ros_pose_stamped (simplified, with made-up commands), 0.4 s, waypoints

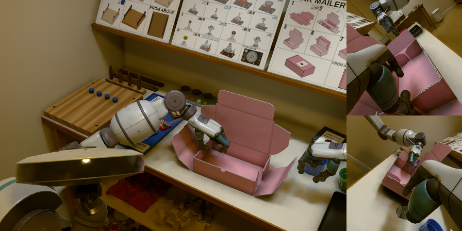R 830 -336 946, -1 28 -96, -3 96 28, 17, tips 21 31 153, 23 83 154, 9 54 93. L 833 11 885, 14 -30 -94, -6 95 -31, 24, tips 25 -25 132, 25 -84 135, 9 -54 92. Base. Camera -223 -468 1852, 69 44 -57, 54 -84 0
right_pose: {position: {x: 0.8304, y: -0.3359, z: 0.9461}, orientation: {x: 0.013, y: -0.990, z: -0.139, w: 0.001}}
right_gripper: {position: 0.0173}
right_thumb: {thumb_x: 0.0214, thumb_y: 0.0312, thumb_z: 0.1529}
right_index: {index_x: 0.0228, index_y: 0.0835, index_z: 0.1544}
right_middle: {middle_x: 0.0087, middle_y: 0.0542, middle_z: 0.0926}
left_pose: {position: {x: 0.8330, y: 0.0110, z: 0.8848}, orientation: {x: -0.038, y: 0.985, z: -0.152, w: 0.066}}
left_gripper: {position: 0.0240}
left_thumb: {thumb_x: 0.0248, thumb_y: -0.0246, thumb_z: 0.1316}
left_index: {index_x: 0.0254, index_y: -0.0838, index_z: 0.1353}
left_middle: {middle_x: 0.0085, middle_y: -0.0542, middle_z: 0.0925}
base: {forward: 0.0000, left: 0.0000, turn_left: 0.000}

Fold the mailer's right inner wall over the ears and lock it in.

right_pose: {position: {x: 0.8324, y: -0.3187, z: 0.8861}, orientation: {x: 0.013, y: -0.981, z: -0.195, w: 0.002}}
right_gripper: {position: 0.0183}
right_thumb: {thumb_x: 0.0218, thumb_y: 0.0311, thumb_z: 0.1527}
right_index: {index_x: 0.0223, index_y: 0.0851, index_z: 0.1546}
right_middle: {middle_x: 0.0086, middle_y: 0.0543, middle_z: 0.0928}
left_pose: {position: {x: 0.8348, y: 0.0096, z: 0.8692}, orientation: {x: -0.042, y: 0.982, z: -0.171, w: 0.063}}
left_gripper: {position: 0.0291}
left_thumb: {thumb_x: 0.0291, thumb_y: -0.0197, thumb_z: 0.1327}
left_index: {index_x: 0.0252, index_y: -0.0837, index_z: 0.1354}
left_middle: {middle_x: 0.0085, middle_y: -0.0541, middle_z: 0.0921}
base: {forward: 0.0001, left: 0.0001, turn_left: 0.000}
